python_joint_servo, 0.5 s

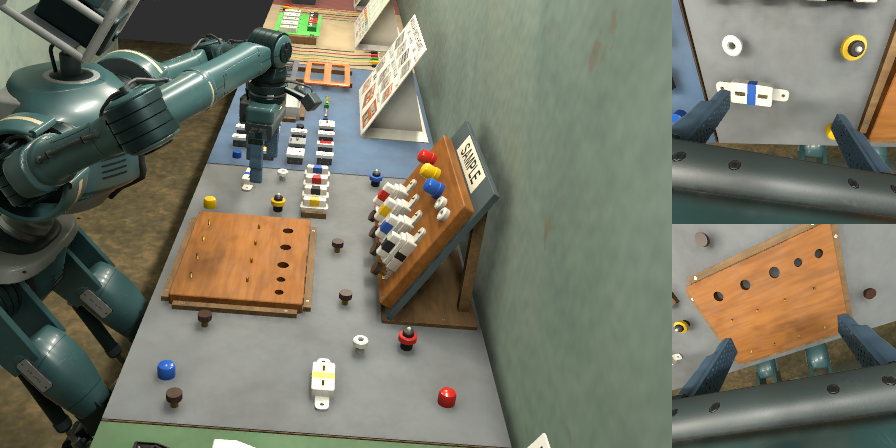R joints 123 22 -95 92 -59 97 -110, 413 -56 1035, 0 0 -100, 0 -100 0, 110. L joints 89 78 -69 130 103 -106 51, 318 305 916, 0 0 -100, -6 -100 0, 110. Torso joints 260. Base. Camera 696 -1318 1595, -10 88 -46, 98 15 8
right.servo_j([2.154, 0.391, -1.652, 1.605, -1.027, 1.695, -1.916])
right.gripper.move(0.110)
left.servo_j([1.551, 1.354, -1.200, 2.273, 1.799, -1.842, 0.890])
left.gripper.move(0.110)
torso.move(0.260)
base.move(0.000, 0.000, 0.000)

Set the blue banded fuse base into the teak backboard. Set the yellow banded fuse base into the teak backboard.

right.servo_j([2.183, 0.447, -1.676, 1.534, -1.023, 1.752, -1.829])
right.gripper.move(0.067)
left.servo_j([1.513, 1.410, -1.173, 2.283, 1.791, -1.836, 0.417])
left.gripper.move(0.067)
